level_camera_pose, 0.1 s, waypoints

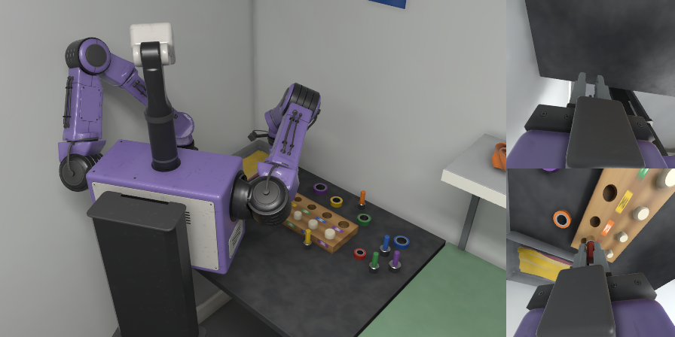R 67 1056 1490, 0 100 -1, -12 -1 -99, 15. L -227 991 1351, 0 100 0, 71 0 -70, 20. Base. Camera 1159, -1 57 82, 100 2 0
R517764622500600499488499401015 L443748588500600500571500430020 B500500500

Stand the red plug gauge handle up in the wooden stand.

R514766627500600500491500400009 L443748588499600501571501430020
